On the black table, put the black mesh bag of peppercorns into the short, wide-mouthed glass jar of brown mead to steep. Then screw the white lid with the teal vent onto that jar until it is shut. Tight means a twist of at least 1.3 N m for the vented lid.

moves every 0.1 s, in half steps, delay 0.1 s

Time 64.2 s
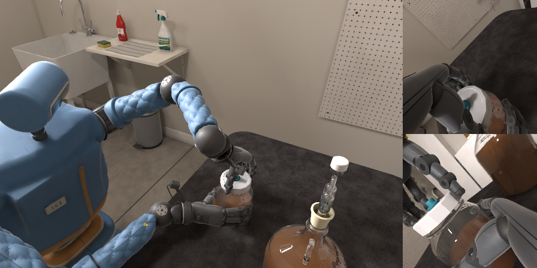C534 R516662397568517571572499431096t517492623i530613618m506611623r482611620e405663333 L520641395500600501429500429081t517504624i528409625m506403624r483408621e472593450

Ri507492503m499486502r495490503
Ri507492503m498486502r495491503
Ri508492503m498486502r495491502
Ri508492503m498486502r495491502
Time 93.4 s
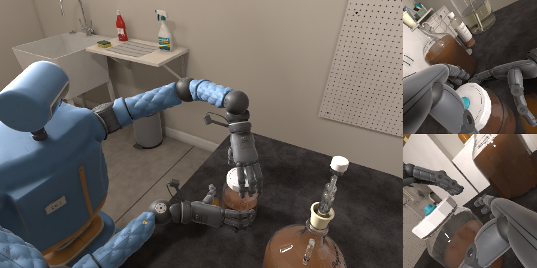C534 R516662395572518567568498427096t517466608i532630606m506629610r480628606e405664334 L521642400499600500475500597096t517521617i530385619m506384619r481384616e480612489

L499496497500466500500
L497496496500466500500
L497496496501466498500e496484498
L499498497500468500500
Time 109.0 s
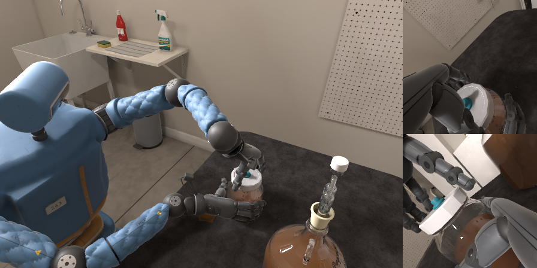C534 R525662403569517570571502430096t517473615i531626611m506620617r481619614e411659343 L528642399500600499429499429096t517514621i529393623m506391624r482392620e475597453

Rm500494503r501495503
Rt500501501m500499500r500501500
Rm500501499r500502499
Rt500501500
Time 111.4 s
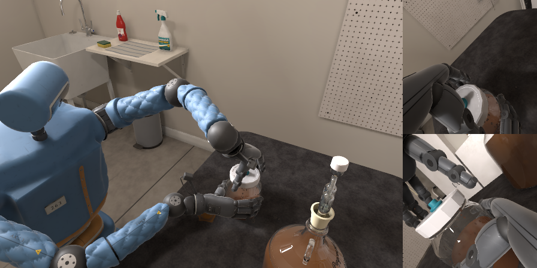C534 R525662404568517571572501431096t517491622i530614618m506610624r482611617e411659344 L528642400500600499429499429096t517514621i529393623m506391624r482392620e475597453

Ri500485505r500496502
Ri501485505r500496502
Rt498527502i501485505m500485501r500495502
Ri501485505r500494502
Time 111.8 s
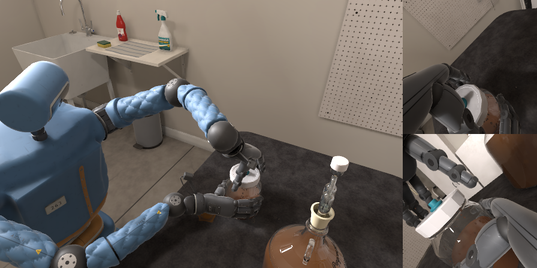C534 R525662404568517571572501431096t517491622i530614618m506610624r482611618e411659344 L528642400500600499429499429096t517514621i529393623m506391624r482392620e475597453

Ri501485505r500494502
Ri501485505r500494502
Ri501485505m500484502r500494502
Ri501485505r500494502
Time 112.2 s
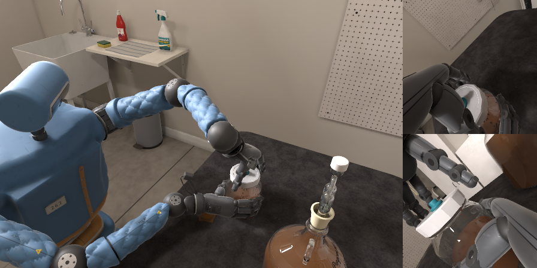C534 R525662404568517571572501431096t517492622i530615617m506611623r482611618e411659344 L528642400500600499429499429096t517514621i529393623m506391624r482392620e475597453

Ri501485505r500494502
Rt497526502i501485506r500493502
Ri501485506r500493502
Ri501485506r500493502
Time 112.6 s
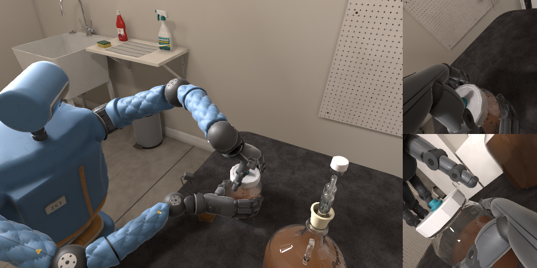C534 R525662404568517571572501431096t517492622i530615617m506611623r482611618e411659344 L528642400500600499429499429096t517514621i529393623m506391624r482392620e475597453

Ri501484506r499494502
Ri501484506r499494502
Ri501484506r499494502
Ri502484506r499493502
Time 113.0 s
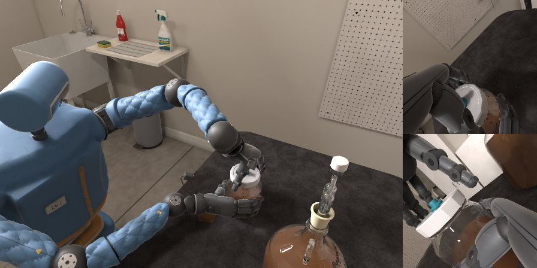C534 R525662404568517571572501431096t517492622i530615617m506611623r482612618e411659344 L528642400500600499429499429096t517514621i529393623m506391624r482392620e475597453

Ri502484506m500485502r499493502
Ri502484506r499493502
Rt497526502i502484506r499493502
Ri502484506r499493502
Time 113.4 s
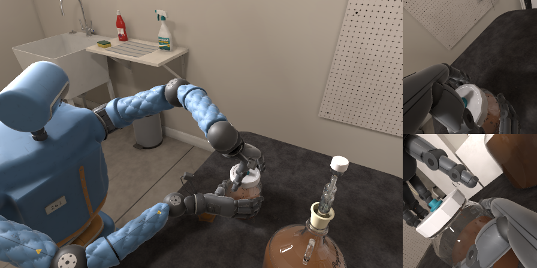C534 R525662404568517571572501431096t517492622i530616617m506611623r482611618e411659344 L528642400500600499429499429096t517514621i529393623m506391624r482392620e475597453

Ri502484506r499493502
Ri502484506r499493502
Ri502484506r499493502
Rt496526502i502484506r499493502
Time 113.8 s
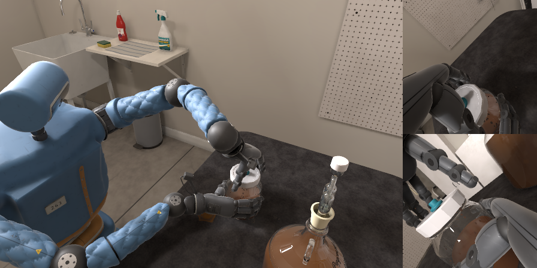C534 R525662404568517571572501431096t517492622i530616617m506611623r482611618e411659344 L528642400500600499429499429096t517514621i529393623m506391624r482392620e475597453

Ri502484506r499493502
Ri502484506r499493502
Ri502484505r499493503
Ri502484505r499493503
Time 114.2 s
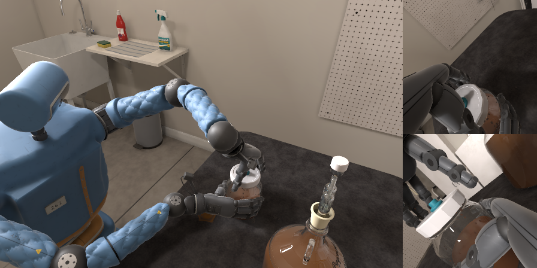C534 R525662404568517571572501431096t516492622i530616617m506611623r482612618e411659344 L528642400500600499429499429096t517514621i529393623m506391624r482392620e475597453

Ri502484505r499493503
Ri502486505r499491503
Ri503486505r499491503
Ri503486505r499491503
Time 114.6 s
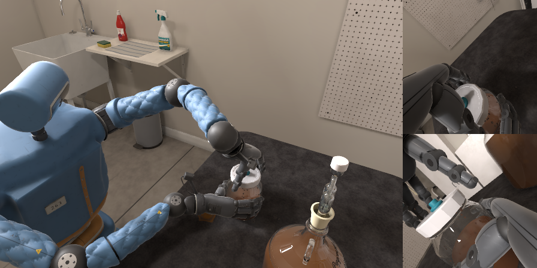C534 R525662404568517571572501431096t516492622i530614617m506611623r482612618e411658344 L528642400500600499429499429096t517514621i529393623m506391624r482392620e475597453

Ri503486505r499491503
Ri503486505r499491503
Ri503486505r499491503
Ri503486505r499491503
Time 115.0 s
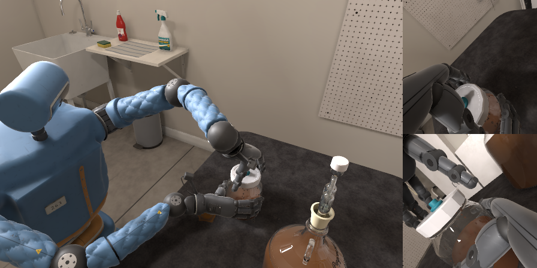C534 R525662404568518571572501431096t516492622i530614617m506611623r482612618e411658344 L528642400500600499429499429096t517514621i529393623m506391624r482392620e475597453

Ri503486505r499491503
Ri503486505r499490503
Ri503486505r499490503
Ri503486505r499490503
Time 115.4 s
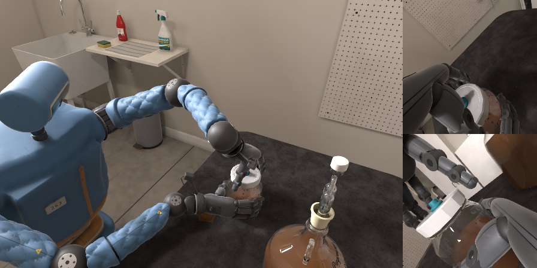C534 R525662404568518571572501431096t516492622i530614617m506611623r482612618e411658344 L528642400500600499429499429096t517514621i529393623m506391624r482392620e475597453

Ri503486505r499491503
Ri503486505r499491503
Ri503486505r499491503
Ri503486505r499490503
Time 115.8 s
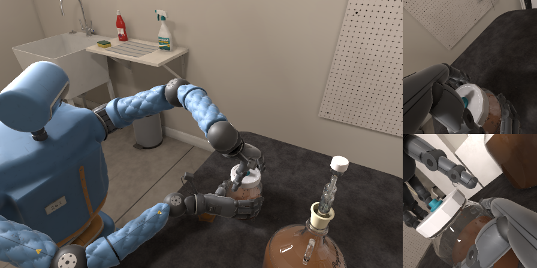C534 R525662404568518571572501431096t516492622i530614617m506611623r482612618e411658344 L528642400500600499429499429096t517514621i529393623m506391624r482392620e475597453

Ri503486505r499490503
Ri503486505m500485502r499490503
Ri503486505r499491503
Ri504486505r499491503
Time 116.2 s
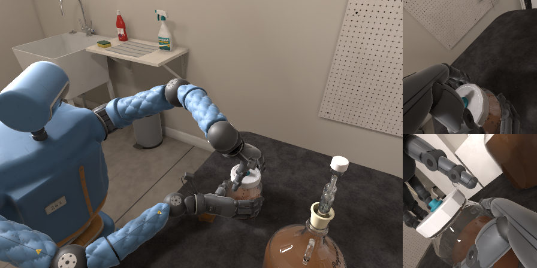C534 R525662404568518571572501431096t516492622i530614617m506611623r482612618e411658344 L528642400500600499429499429096t517514621i529393623m506391624r482392620e475597453

Ri504486505r499490503
Ri504486505r499490503
Ri504486505r499490503
Rt496527502i504486505r499490503
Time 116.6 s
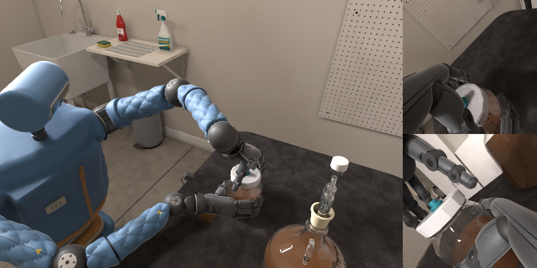C534 R525662404568518571572501431096t516492622i530614617m506611623r482612618e411658344 L528642400500600499429499429096t517514621i529393623m506391624r482392620e475597453

Ri504486505r498490503
Ri504487505m500486502r498490503
Ri504487505r498490503
Ri504486505r498490503
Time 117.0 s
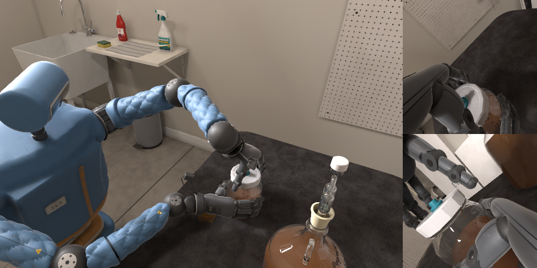C534 R525662404568518571572501431096t516492622i530615617m506611623r482612618e411658344 L528642400500600499429499429096t517514621i529393623m506391624r482392620e475597453

Ri504486505r498490503
Ri504486505r498490503
Ri504486505r498490503
Ri504486505r498490503
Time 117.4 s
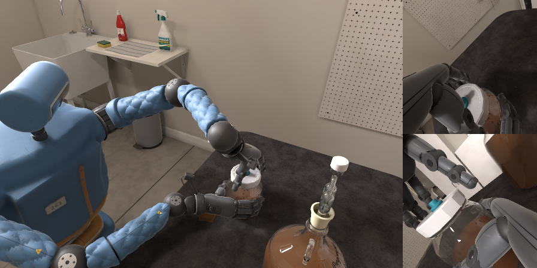C534 R525662404568517571572501431096t516492622i530615617m506611623r482612618e411658344 L528642399500600499429499429096t517514621i529393623m506391624r482392620e475597453

Ri504486505r498490503
Ri504486505m500486501r498490503
Ri504486505r498490503
R496496498500500500500i504486505r498490503
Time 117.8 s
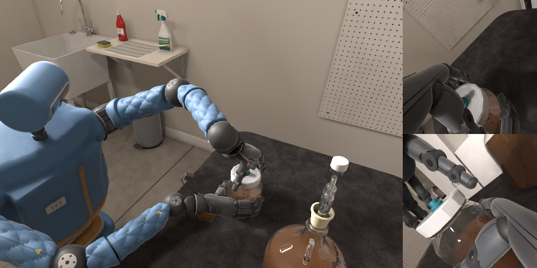C534 R525662404568517571572501431096t516492622i530615617m506611623r482612618e411658344 L528642400500600499429499429096t517514621i529393623m506391624r482392620e475597453

Ri504486505r498490503
Rt497527502i505486505r498490503
R496498500t498527502i505486505r498490503
R496496500500500500500i505486505r498490503
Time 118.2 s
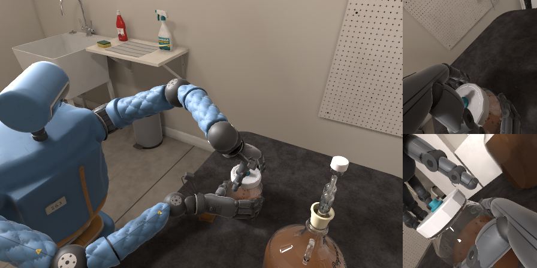C534 R526662404568518571572501431096t516492622i530615617m506611623r482612618e411658344 L528642399500600499429499429096t517514621i529393623m506391624r482392620e475597453

Ri505486505r498490503
Ri505486505r498489503
Ri505486505r498489503
Ri505486505r498489503
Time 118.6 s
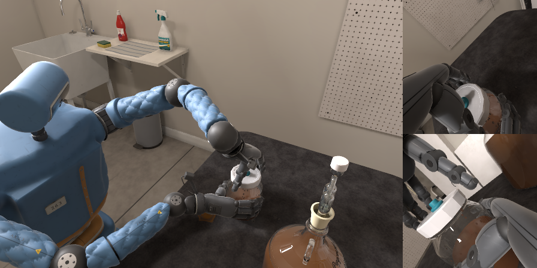C534 R525662404568518571572502431096t515492622i530615617m506612623r481612618e411658344 L528642399500600499429499429096t517514621i529393623m506391624r482392620e475597453

Rt499527502i505487505r498490503
Ri505487505r497490503
Ri505487505r497490503
Ri505486505r497490503
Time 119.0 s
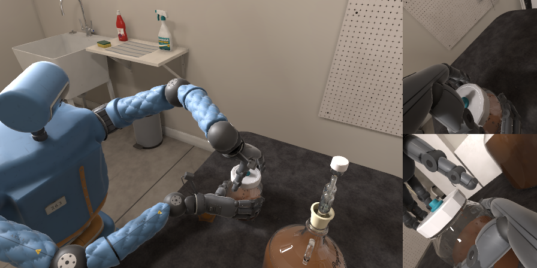C534 R525662404568518571572502431096t515493622i530615617m506612623r481612618e411658344 L528642399500600499429499429096t517514621i529393623m506391624r482392620e475597453

Rt500516502i502492503m500491501r498494502 L496496503
Rt500503501i501499501m500499501r500499500 L494496508
Rt500499500i500501500m500501500r500501500 L492496512
Rt500498500i500501499m500501499r500501499 L494496513
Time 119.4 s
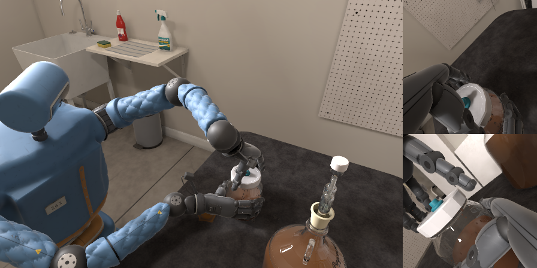C534 R525662404568518571572502431096t516492622i530618616m506613623r481614617e411658344 L527642401500600499430499429096t517514621i529393623m506391624r482392620e475597454

Rt500499500i500500499m500501498r500501499 L495496511
R496500500t500499500i500501498m500502498r500502498 L495496506
R496502500501502498500t501495499i501508494m500506495r500505496 Lt500495502i499505502m500506500r500504501
R497500501t501483492i501512490m500508492r499512491 L496498500t500489502i499511502m500511500r501509501
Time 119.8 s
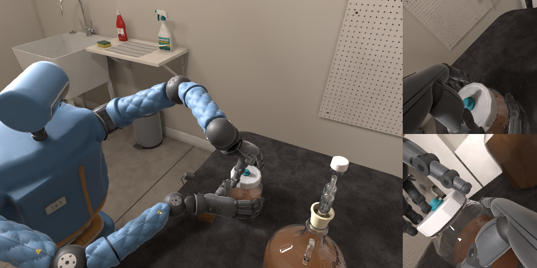C534 R525662404568518571572501431096t515488621i531619614m506616621r481616616e411658344 L527642403500600499429499429096t517514621i529393623m506391624r482392620e475597457

R499498502t501480491i501510492m500511491r499510493 Lt500488502i499512501m500512500r501511501
R498494504t501487493i501505496m500506495r499508494 Lt500491501i499511500m500513500r501512500
Rt500494497i500501500m500501500r500501499 Lt500496501i500499500m500501500r501506500
R497494501m500497503r500499501 Lt500482502i500507502m500503500
